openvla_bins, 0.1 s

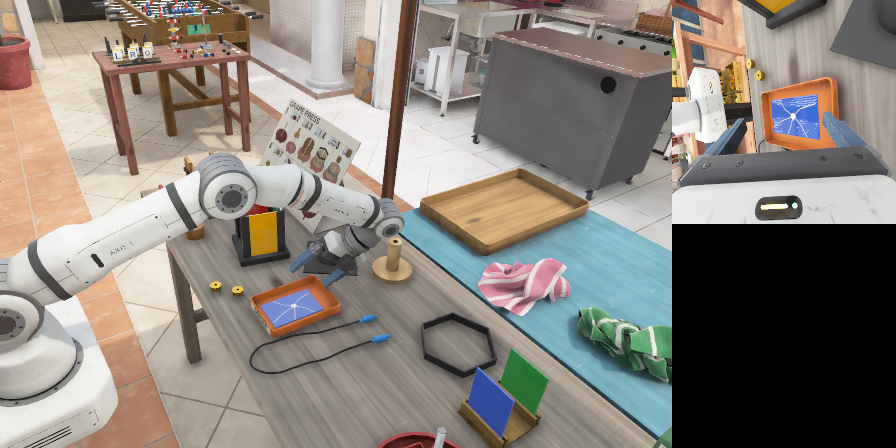R -57 119 1137, -74 59 34, 61 37 70, 110. Camera 810, 4 -84 -55

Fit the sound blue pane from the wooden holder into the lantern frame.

129 127 128 128 129 127 255
